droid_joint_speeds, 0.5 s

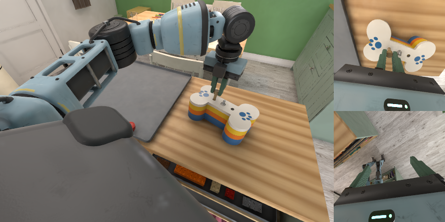R joints 16 132 13 119 129 -73 31, 383 -360 230, 1 0 -100, 0 -100 0, 110. L joints 116 38 -84 83 90 -97 55, 574 238 134, 1 -1 -100, 17 -99 1, 17. Torso joints 433. Base. Head 46 46. Camera 155 58 465, 49 50 -72, 72 -70 0

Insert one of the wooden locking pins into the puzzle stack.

[0.00, 0.00, 0.00, 0.00, 0.00, 0.00, 0.00, 0.00, -0.10, 0.01, -0.02, 0.02, -0.06, 0.08, 0.00, 0.73, 0.001, 0.000, 0.000, 0.000, 0.00, 0.00]
